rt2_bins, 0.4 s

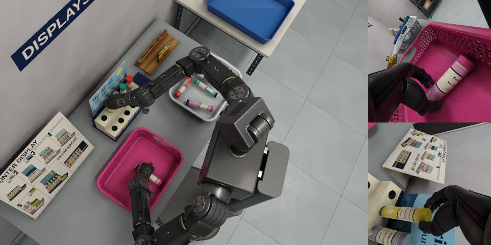R 580 -152 260, 52 -37 -77, 64 77 6, 25, tips 13 19 104, 21 56 105, 5 57 107, -8 36 47, -18 35 42. L 334 57 43, 19 -5 -98, 26 97 0, 34, tips 13 -16 105, 20 -63 106, 5 -63 105, -8 -34 56, -18 -32 50. Base. Camera 262 392 1641, -1 -38 -93, -94 -31 14

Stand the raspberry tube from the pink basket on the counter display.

0 135 126 125 130 137 128 225 128 128 128 128 128 128 128 128 128 128 128 128 128 128 128 129 128 123 128 128 128 146 128 128 128 128 128 128 128 128 128 128 128 128 128 128 128 128 128 128
